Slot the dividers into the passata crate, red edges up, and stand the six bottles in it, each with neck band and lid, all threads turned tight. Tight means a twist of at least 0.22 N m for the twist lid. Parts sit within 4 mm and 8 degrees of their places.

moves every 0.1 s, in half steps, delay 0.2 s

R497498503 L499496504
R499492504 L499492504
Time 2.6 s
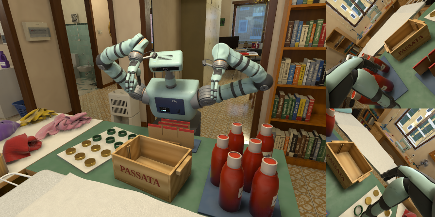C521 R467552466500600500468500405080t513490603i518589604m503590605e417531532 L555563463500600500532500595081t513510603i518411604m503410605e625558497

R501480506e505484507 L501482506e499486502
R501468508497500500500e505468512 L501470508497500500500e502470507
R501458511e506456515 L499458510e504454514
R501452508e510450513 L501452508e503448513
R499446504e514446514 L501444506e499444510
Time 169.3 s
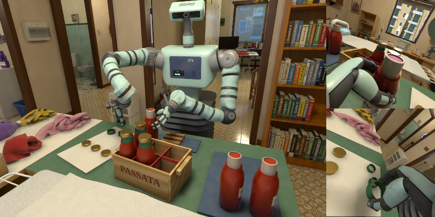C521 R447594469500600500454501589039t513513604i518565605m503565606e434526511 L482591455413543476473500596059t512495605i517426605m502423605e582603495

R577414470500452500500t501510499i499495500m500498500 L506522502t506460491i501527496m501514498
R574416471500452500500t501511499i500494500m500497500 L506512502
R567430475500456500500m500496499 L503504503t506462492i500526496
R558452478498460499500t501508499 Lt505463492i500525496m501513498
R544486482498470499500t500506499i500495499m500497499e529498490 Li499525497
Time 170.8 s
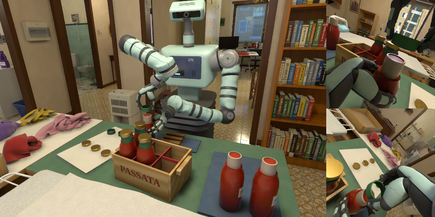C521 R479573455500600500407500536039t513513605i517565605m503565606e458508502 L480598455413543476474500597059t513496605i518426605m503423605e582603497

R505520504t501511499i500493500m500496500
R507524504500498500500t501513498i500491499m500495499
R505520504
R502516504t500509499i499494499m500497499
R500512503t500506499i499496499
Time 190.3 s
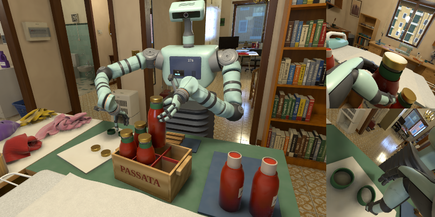C521 R440614495500600500549500587054t512506604i518573606m504573606e413551540 L492567419413544476473500596058t512495605i517426605m503423605e583589474

L503506503
hold
hold
L503508503e507498498
L503526503e512504505
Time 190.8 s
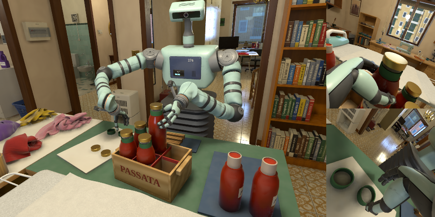C521 R440614495500600500549500587054t512506604i518573606m504573606e413551540 L492573419414545476473500596059t512496605i517426605m503423605e584591476

L503544503e514510512
L504556501e514514514
L504560501e513514516
L503556503e508512515
L505542504e507508511
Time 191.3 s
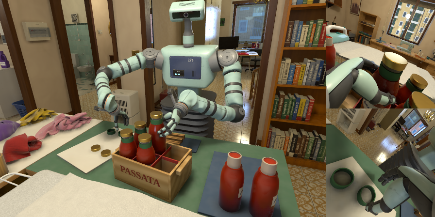C521 R440614495500600500549500587054t512506604i518573606m504573606e413551540 L492584419414545476473500596059t512496605i517426605m503423605e587593479

L503526505e503504505
L503514503
L503506503
hold
L503496503
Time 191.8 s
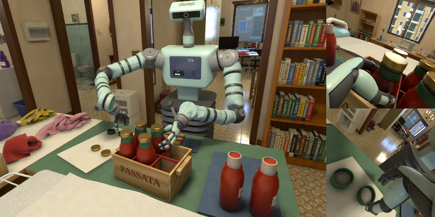C521 R440614495500600500549500587054t512506604i518573606m504573606e413551540 L492596419414545476473500596059t512496605i517426605m503423605e589596482

Lt506460491i499527496m501514498
Lt506459490m501515498
L502498501t504468495i499521498m500511499
Lt501489500i500507500m500504500
Lt499500500i500499500m500499500
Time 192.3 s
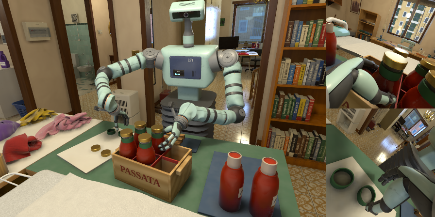C521 R440614495500600500549500587054t512506604i518573606m504573606e413551540 L492596419414545476473500596058t513495605i517426605m503424605e589596482

L503496503t499501500i500499500m500498500
Lt499501500i500498500m500498500
Lt500501500i500498500m500498500
Lt500505499i500495500m500495500
Lt500510499i500490500m500491500
Lt500507500i500493500m500494500
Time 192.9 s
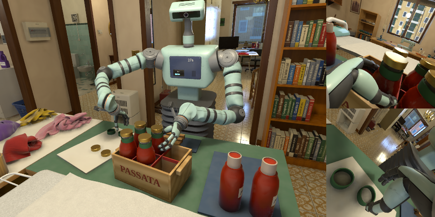C521 R440614495500600500549500587054t512506604i518573606m504573606e413551540 L492596419414545476473500596065t513499605i518423605m503421605e589596482

Lt500503500i500498500m500498500
Li500502500m500502500
Li500502500
Lt500499500
hold
hold
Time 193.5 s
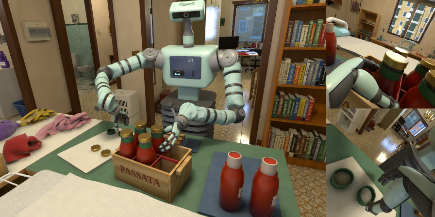C521 R440614495500600500549500587054t512506604i518573606m504573606e413551540 L492596419414545476473500596077t513505604i518416605m503416605e589596482

L518482507
L535466511
L547458513
L555456509
L573466496e562488494
L593478479500498503500e583480494
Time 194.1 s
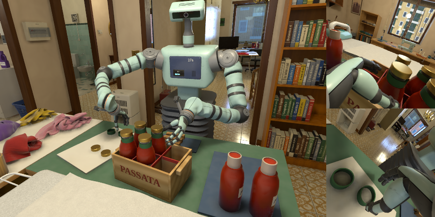C521 R440614495500600500549500587054t512506604i518573606m504573606e413551540 L500589421414545475473500596077t513505604i518416605m503416605e594596483

L610488464e598472501
L621496458500498503500e604464506
L623498452500496503500e600456508
L620498444499494502500e586452509
L615496437499492502500e570452506
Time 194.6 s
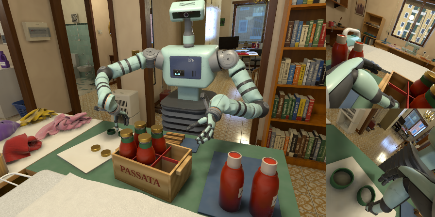C521 R440614495500600500549500587054t512506604i518573606m504573606e413551540 L528586413414543474471499596077t513505604i518416605m503416605e618590483

L612496432499488502500e556454502
L606498427500486500500
L601498420500484500500
L598498417500482500500
L595500420500482500500
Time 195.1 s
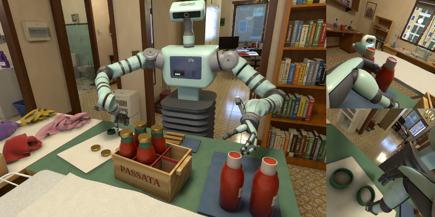C521 R440614495500600500549500587054t512506604i518573606m504573606e413551540 L559586393416542466462499593077t513505604i518416605m503416605e637576484

L586508428498484499500
L570518441498486499500e492482478
L544526463501490498500
L518530484501494498500
L505518497
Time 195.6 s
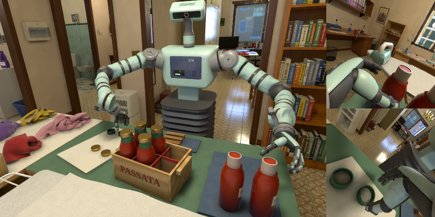C521 R440614495500600500549500587054t512506604i518573606m504573606e413551540 L583589373421542455450500587077t513505604i518416605m503416605e639568479

L499504502
hold
hold
hold
hold
hold
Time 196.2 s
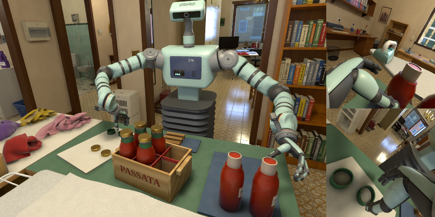C521 R440614495500600500549500587054t512506604i518573606m504573606e413551540 L584593371422542453448499586077t513505604i518416605m503416605e637569479

L497494503
hold
L499496502
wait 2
R497520503 L484500494
R497540503 L467506483
R499546502 L457510477
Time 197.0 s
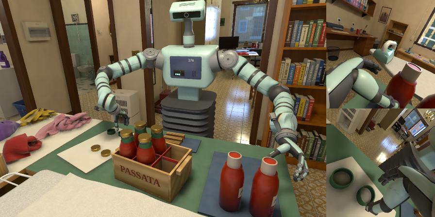C521 R440615495500600500549500587054t512506604i518573606m504573606e413551540 L583593371422542453448499586077t513505604i518416605m503416605e637569478

R499540502 L452510476498500499500
R500522503498500499500 L457508477
R502506504 L467506483
L482500493
Rm499500500
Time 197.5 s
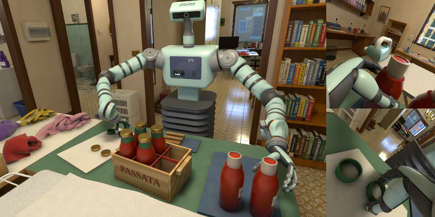C521 R440625495500600500549500587054t512506604i518573606m504573606e416556539 L572596364422542453449500586077t513505604i518416605m503416605e626573472

hold
L500498503
hold
hold
R499498502
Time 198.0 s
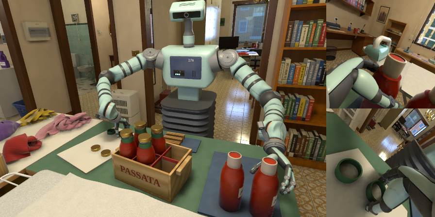C521 R440625495500600500549500587054t512506604i518573606m503572606e416556540 L571597363422542453448500586077t513505604i518416605m503416605e623574471

hold
R499498502
Rm501500500
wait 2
Rt500505500i500496500m500495500 Lt500493500i500506500m500506500
Lt500488500i500511500m500511500
Rt500505500i500496500m500495500 Lt500488500i500512500m500512500
Rt500505500i500496500m500495500 Lt500499500i500499500m501500500
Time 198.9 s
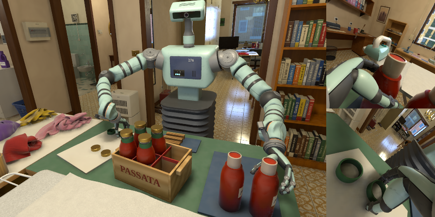C521 R439625495500600500549500587050t512508604i518571606m504571606e416556539 L570597363422542453448500586070t513501604i518420606m503419605e623574471

Rt500501500i500499500m500499500 Lt500485500i500506501m500503500
Rt501515498i500490499m500495499 Lt501467497i499517500m500508500
Rt503531492i500480496m500490497 Lt503457491i499526497m500514498
Rt504538486i499475493m500486496 Li499526497
Rt503531490i499478494m500489497 Lt503458489i500528495m501517497
Rt502525493i499481496 L502494501
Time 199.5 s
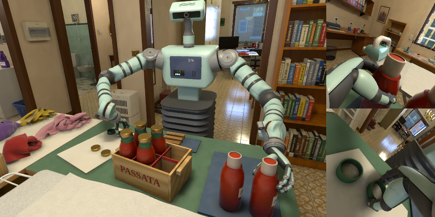C521 R439625495500600500549500587039t513514604i518566606m504566605e416556539 L570597363422542453448500586059t513495605i517425606m503423605e623574471

Rt500516497i500487498m500493499 L502480501
Rt500510498i500491499m500495500 L500458503i499527496
Rt500507499i500493499m500497500 L500428503
Rt500505499i500495499 L499408507
Rt500504500i500497500m501498500 L499388510t509458489e523448485
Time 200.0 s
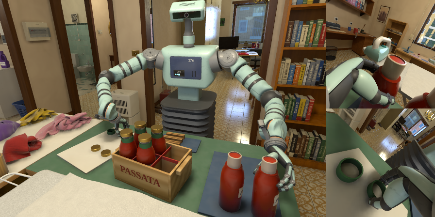C521 R439625495500600500549500587036t513516604i517565605m503564605e416556539 L571594363423543453448500586058t509495605i518426606m503423605e624573471

Rt500504500m501499500 L497380510499502502500e521440484
Rt500503500i500498500 L493380515e517442486
Rt500503500i500499500 L489384519498504499500e513448487
Rt500503500m500499500 L483390530498506499500t508461491i499524497m500515498e513452490
L477400540499506502500t507462491i499523497e514458496
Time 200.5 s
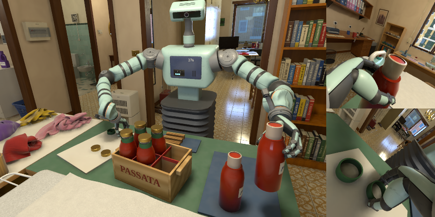C521 R439625495500600500549500587039t512513605i517565605m504565606e416556540 L570566364422542454449500586058t511495605i518426606m503423605e631559468

Rt500505499i500497499 L471422551499508502500t507463492m500514498e513468500
Rt500507499m500498499 L466446560500510500500t506464493i500522498e512482505
Rt500508499i500496500 L458470572500512500500m501513499e514494509
Rt501510499i500494500m500497499 L451486581499514502500e514502512
Rt501512498i500493499m500496499 L445494587500514500500e512504510
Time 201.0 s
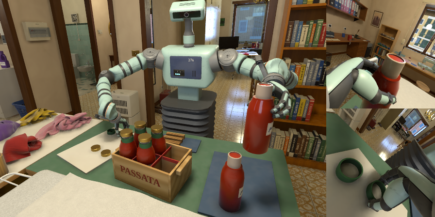C521 R439625495500600500549500587040t512513605i518566605m504565606e416556539 L563544376419542459454500589059t513495605i517426605m502423605e635549468

L442494592500514500500t505463492i500523497m501514498e503506505
Rt501510498i500494499 L436494592500514500500t505462491i500524497e496512499
Rt500508499 L431494589500514500500i500525497m501515498e486514491
Rt500506500i500495500m500497500 L427496585500514500500e473518483
Ri500496500 L422494581502512501500e458522475
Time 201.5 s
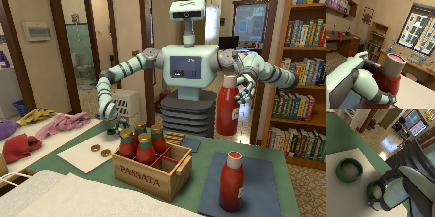C521 R439625495500600500549500587038t512514604i518565605m504565605e416556539 L548543399415542468465500594058t512495605i517425605m502423605e638551470

Rm500498500 L419494578502510501500e445524470
Rt501505500i499497500 L416494576500510500500e434522466
Rt501504500i499498500m500499500 L414494572500510500500e427520465
Rt501503500 L414492569499508502500e418518468
Ri500499500 L413492570499508502500e401532475
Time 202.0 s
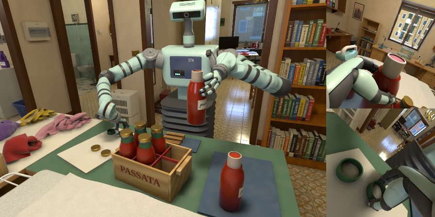C521 R439625495500600500549500587039t512513605i518565605m504565605e416556539 L526544421412542477475500597058t512495605i517426606m502423605e625557463

Rt500503500 L414494572500510500500e383558491
Rm500499500 L418494567500508500500e373572509
R500494503t500503499 L421496564500506500500e372570526
R500480503t500505499i500498500 L431506557500506500500e399556533
R503466503i500497499 L443522549500506500500e431550539
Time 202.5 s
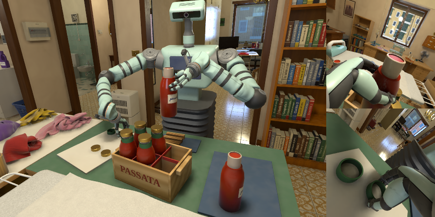C521 R439625495500600500549500587040t513512605i518566606m503565606e416556539 L502543439411542484482500598058t512495605i517426606m502423605e596569459

R511458496500492500500t500509499i500495499m500497499 L455548541499506502500e464552543
R519454487500482500500t500510499i500494499 L465572533e498546537
R533446473502466501500t501511498i500493499m500496499 L477590525502502501500t505463492i500524497m501514498e520540532
R543434461502452501500 L486600517502502501500e528548544
R551426454500444500500t501509499i499494500 L494604510e535546542
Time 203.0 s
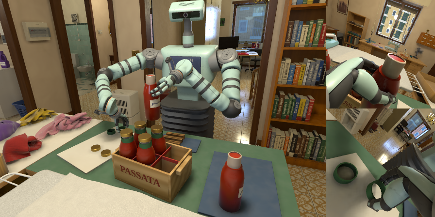C521 R440617494501600499543500590039t512513605i518566605m503565605e415551538 L485555451410542488487501599058t513495605i517426606m502423605e579584470

R554424454500442500500t500507499i499495499m500497499 L498602509500502500500e538530529
R554424454500440500500t500506500i500496500 L501596506e534530534
R555424452500438500500t500505500m500498500 L503584503e525532539
R554422451500440500500i500497500 L505568504e518522528
R553422453500440500500 L506548502e514510514
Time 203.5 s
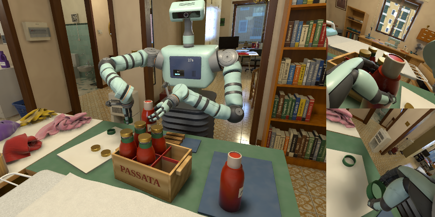C521 R453598481500600500492500600039t513514604i517565605m503565605e426534519 L482584454410542489488500599058t513495605i517425606m502423605e587595481

R553424453499438502500t500504500i500498500m501499500 L504530501e509502505
R553424453499438502500t500503500 L503516503e504500501
R554424454500440500500
R553426455500440500500t500503499i500498499
R547440459498444499500
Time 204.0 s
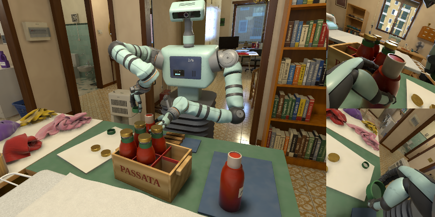C521 R468577466500600500437500578040t512513605i518566606m504565606e445513506 L482598454410542489488500599058t512495605i517426606m502423605e591598486

R542462462498452499500t501504499
R530496473498464499500t501509499i499496500m500498499
R520524483498476499500t501513499i499493500m500496499
R509538492500488500500t501515498i499491499m500495499
R503536500499496502500t501513498
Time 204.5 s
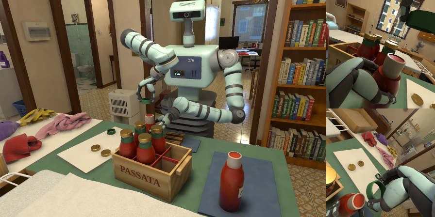C521 R480566455500600500408500540040t513513604i518566605m504565606e460502503 L483598454410542489488500599058t512495605i517426606m502423605e591598486

R502522504t500510498i500493499m500496499e491526495
Rt500507499i500495499m500497499e494514498 L502494504
R499498504498500499500t500505500i500496500
Rt500504500i500497500m500498500
R502500504t500503500i500498500m500499500
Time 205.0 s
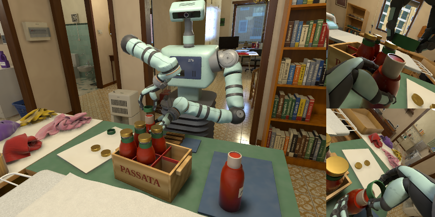C521 R481573454499600500406499534038t513514604i518565605m504565605e460508501 L482598454410542489488500599058t512495605i517426606m502423605e591598486

R503512503
R505524504t500503500i500499500m500499500
R503524505i500498500
R502516504t500505500
R500512503t501507499i500496499m500498499
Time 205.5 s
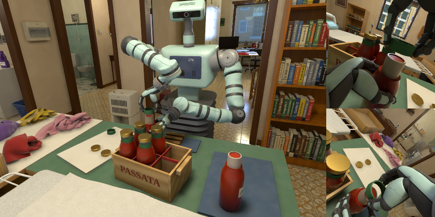C521 R482577454500600500406500534040t513513605i518566605m504565606e460510501 L483598454410542489488500599058t512495605i517426606m502423605e591598486

R500512503
Rt501506499
Rt500507499
Rt500509499i499494500m500496500
Rt501511498i499493499
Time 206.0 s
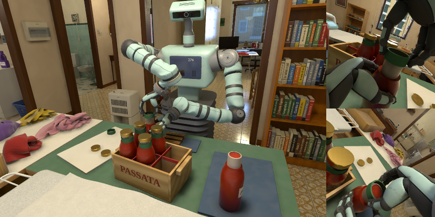C521 R482581454500600500406500534039t513513605i518566605m504565605e460513500 L483598454410542489488500599058t513495605i517425606m502423605e591598486

Rm500496499
Rt501509499i500494499
R501496506t500506499i500496500m500497499
Rt500505500m500498500
Rt500504500i500497500
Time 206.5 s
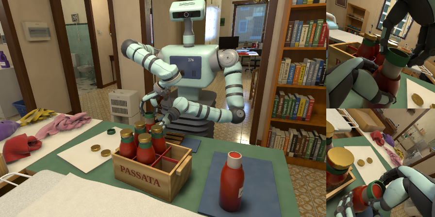C521 R482581454500600500406500534038t513514604i517565605m503565605e460513500 L483598454410542489488500599058t513495605i517425606m502423605e591598486

hold
Rm500499500
Rt500504500i500498500
R502506504
R502520504
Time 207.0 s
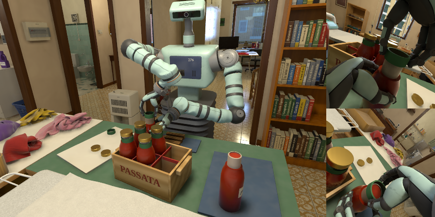C521 R482581454500600500406500534039t513513605i518566605m503565606e460513500 L483598454410542489488500599058t513495605i517426606m502423605e591598486

R500528503t500505499
R500524503t500506499i500496499m501498499
R500516503t500507499
Rt500510499i500493499m500496499
Rt501513498i500491499m500495499
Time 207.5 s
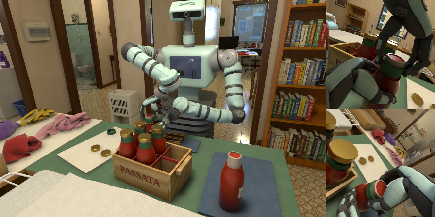C521 R482586454500600500406500534041t512513605i518566605m503566606e460517499 L483598454410542489488500599058t513495605i517426606m502423605e591598486

Rt501516497i499490499m500494499
Rt501515497m500495499
Rt501507499i500495499m500497499
R499494504t500499500i501500500m501500500
Rt500499500i500501500m500501500
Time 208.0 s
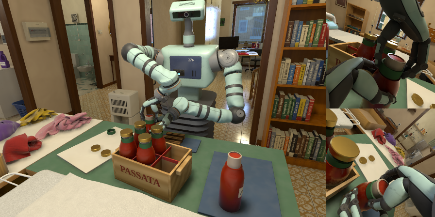C521 R482587454500600500406500534040t512513604i518566605m503565605e460517499 L483598454410542489488500599058t513495605i517426606m502423605e591598486

Rt500499500i500502500m500502500
R500484503t500498500i500502500m500503500
R500464503t500497500i500503500m500503500
R497446503500498500500t500495500i500505500m500505500
R493434505500494500500i500504500 Lt504463492
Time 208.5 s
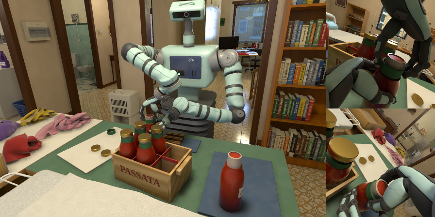C521 R482586454500600500406500534045t512511604i518568605m504567605e460516499 L483598454410542489488500599058t513495605i517426606m502423605e591598486

R479444506500484500500e480466515
R455472507500470500500
R433504509500456500500
R416530510500444500500
R409542510500438500500
